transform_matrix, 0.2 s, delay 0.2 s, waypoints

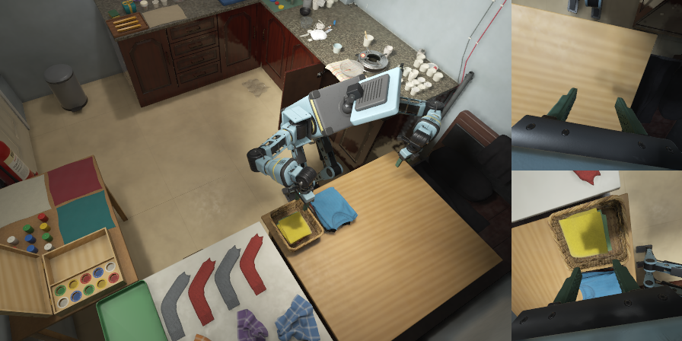R 482 -466 986, 7 1 -100, -100 -3 -7, 56. L 479 206 909, 0 1 -100, 1 100 1, 70. Base. Camera 1039 -1031 2361, -49 27 -83, 45 89 3
right matrix: 0.026 -0.997 0.072 0.482 -1.000 -0.026 0.005 -0.466 -0.003 -0.072 -0.997 0.986; gripper: 0.056
left matrix: -1.000 0.009 -0.004 0.479 0.009 1.000 0.006 0.206 0.004 0.006 -1.000 0.909; gripper: 0.070
base: 0.000 0.000 0.000

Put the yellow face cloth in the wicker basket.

right matrix: 0.027 -0.997 0.072 0.470 -1.000 -0.027 0.006 -0.465 -0.004 -0.072 -0.997 0.991; gripper: 0.083
left matrix: -1.000 0.000 -0.001 0.470 0.000 1.000 0.016 0.211 0.000 0.016 -1.000 0.919; gripper: 0.090
